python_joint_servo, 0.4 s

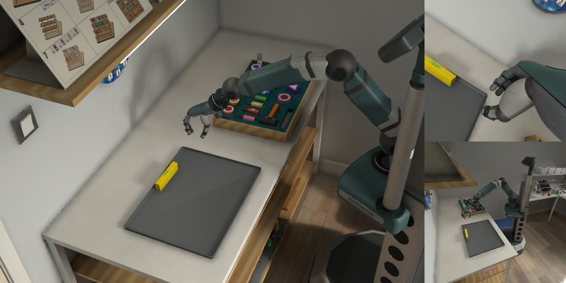R joints -38 32 84 22 17, 586 435 107, -2 20 -98, 91 41 7, 34, tips 15 22 124, 21 72 126, 4 71 125. Torso joints 470. Base. Camera -615 1258 1338, 60 -45 -66, -63 -77 -6
arm.servo_j([-0.656, 0.556, 1.467, 0.384, 0.296])
arm.gripper.move(0.034)
arm.move_thumb(0.015, 0.022, 0.124)
arm.move_index(0.021, 0.072, 0.126)
arm.move_middle(0.004, 0.071, 0.125)
torso.move(0.470)
base.move(0.000, 0.000, 0.000)

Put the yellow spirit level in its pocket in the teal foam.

arm.servo_j([-0.774, 0.725, 1.203, 0.476, 0.468])
arm.move_index(0.021, 0.071, 0.125)
arm.move_middle(0.004, 0.072, 0.125)
